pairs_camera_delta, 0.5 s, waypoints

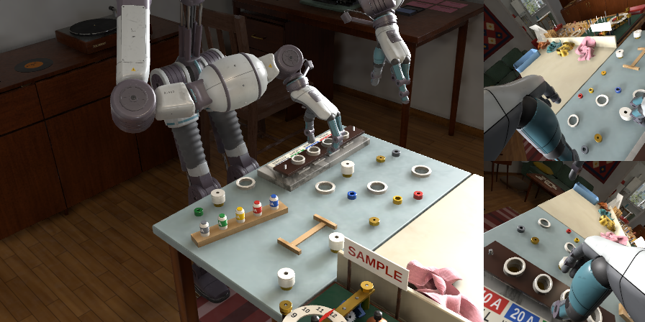R 232 -56 1688, 6 87 49, 69 32 -65, 61, tips 21 17 153, 30 98 154, 6 99 155. L 409 -200 1622, 6 86 50, -38 -45 81, 86, tips 21 14 152, 22 -130 153, 8 -55 93. Base. Camera 1673, -6 -86 -51

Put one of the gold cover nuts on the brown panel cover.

R: position x=+23 y=+20 z=-82 rotation rx=+0.7 ry=-4.3 rz=-2.2 grip=-1 thumb thumb_x=+0 thumb_y=+0 thumb_z=+0 index index_x=+0 index_y=+0 index_z=+0 middle middle_x=+0 middle_y=+0 middle_z=+0 | L: position x=+0 y=+0 z=+0 grip=-1 thumb thumb_x=+0 thumb_y=+0 thumb_z=+0 index index_x=+0 index_y=+0 index_z=+0 middle middle_x=+0 middle_y=+0 middle_z=+1 | base forward=+0 left=+0 turn_left=+0.0
